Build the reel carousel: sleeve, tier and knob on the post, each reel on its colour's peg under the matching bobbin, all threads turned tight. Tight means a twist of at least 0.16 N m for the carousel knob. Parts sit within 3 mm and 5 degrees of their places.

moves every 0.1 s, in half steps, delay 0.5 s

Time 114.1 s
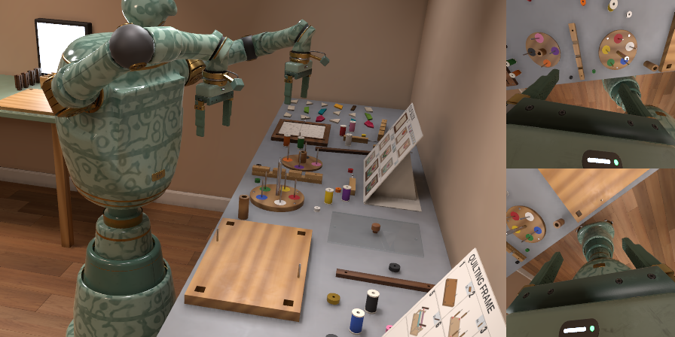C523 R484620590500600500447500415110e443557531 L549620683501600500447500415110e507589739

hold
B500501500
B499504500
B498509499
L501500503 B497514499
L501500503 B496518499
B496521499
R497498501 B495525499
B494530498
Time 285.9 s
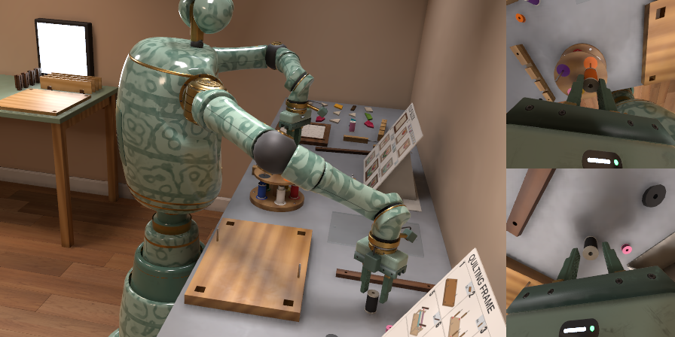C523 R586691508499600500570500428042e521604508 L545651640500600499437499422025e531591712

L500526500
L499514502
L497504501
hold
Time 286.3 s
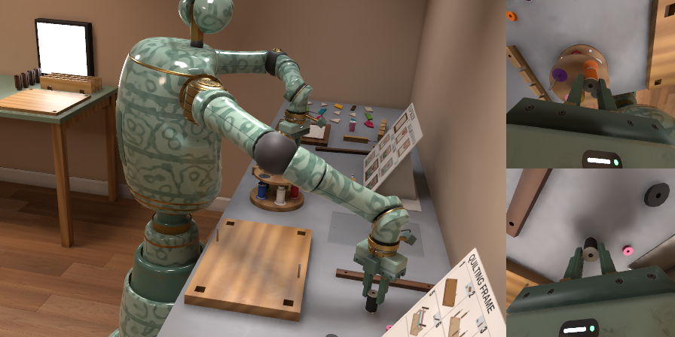C523 R586692508499600500570500428027e522604508 L544661640500600499437499422025e531598711

hold
L499500502500500500515
hold
L500500500
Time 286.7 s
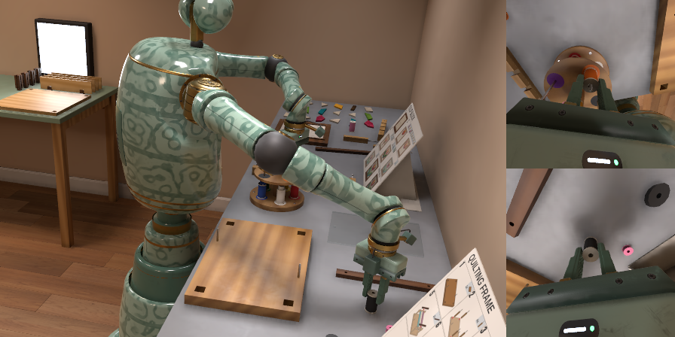C523 R586692508499600500570500428027e522604508 L545666640500600499437499422025e531601711

hold
R500494500 L500494500
R500474500 L499474502
R500450500 L497450508
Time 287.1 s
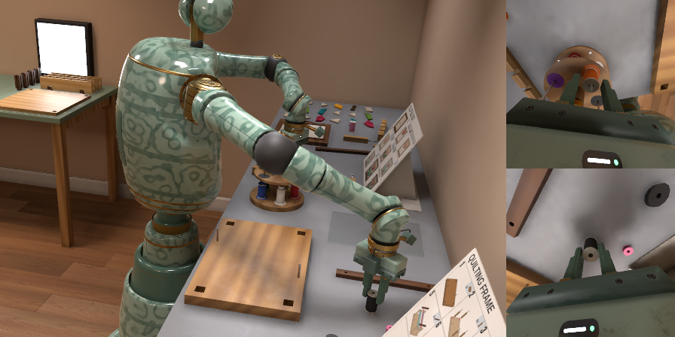C523 R586692508499600500570500428027e522604508 L544666640500600499437499422040e531601711

R497426501500502500500 L487440530e490462532
R497410505500504500500 L476444559500498500500
R487410525500504500500 L470460582500496500500
R477422547500504500500 L465478593502496501500
R469446569500504500500 L463492596502496501500
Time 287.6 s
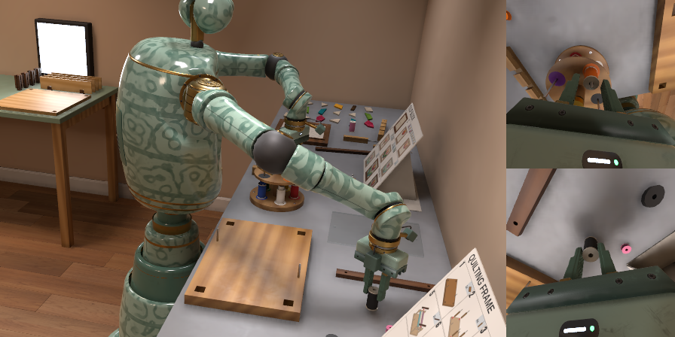C523 R587686508500600500570500428027e520602507 L544661641500600499437499422040e531596712

R462472583502504501500 L462500597501496503500e443506589
R459490591501504503500 L462510597501496503500e435518591
R457502594501506503500 L464524594502496501500
R457508594502506501500 L468544585502496501500
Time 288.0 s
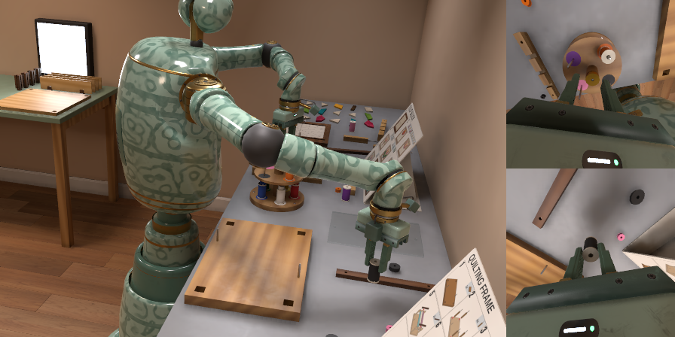C523 R584667513501600500568499426027e513597503 L539652657501600499439500421040e524590728

R456510591502504501500 L471562573502496501500
R458510585502504501500e517494507 L479572551
R465508575502504501500 L487572530502498501500
R476506556 L493558514
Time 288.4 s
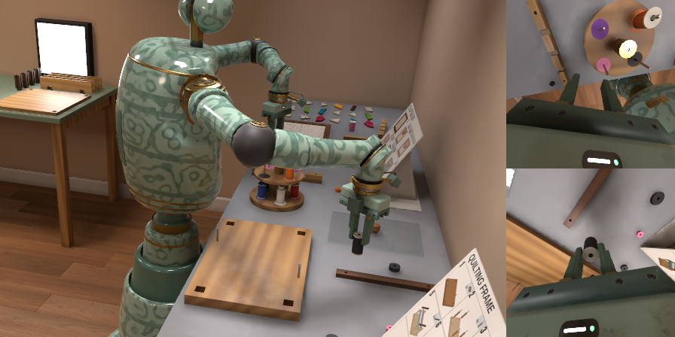C523 R575664532500600499565499424027e510597502 L531654678500600499441500419040e510593748

R482506536 L497540505501498498500
R489502519 L499520502
R495500507
hold
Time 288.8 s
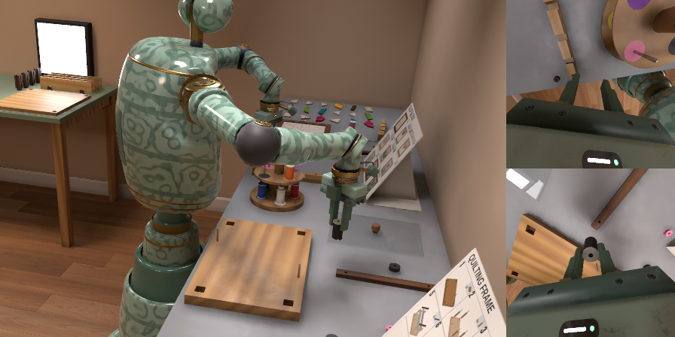C523 R567666550501600500562499422027e513597503 L527669690500600500443499418040e500603756

hold
hold
B500504496
B501511488
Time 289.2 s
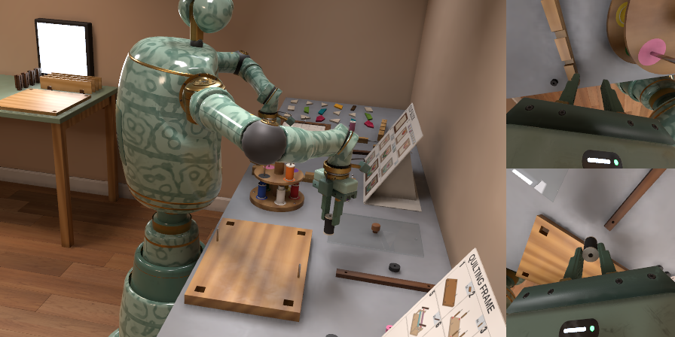C523 R564667555500600500562500422027e515597504 L526675691500600500443500418040e499606757

B502520478
B503528470
B503535462
B504542454
B506548447
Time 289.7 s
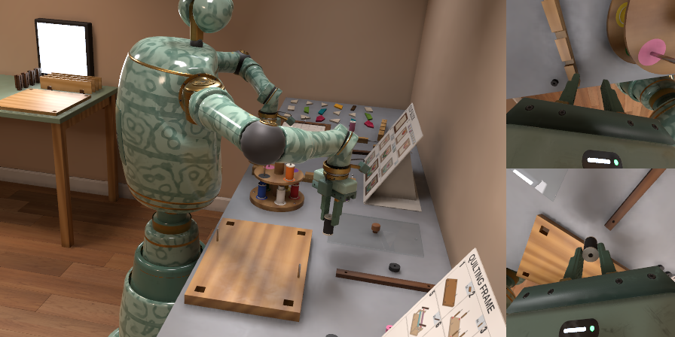C523 R563667555500600500561500421027e512597505 L527674691500600500442500419040e501606758

B506553442
B507557438
B508560434
B508562432
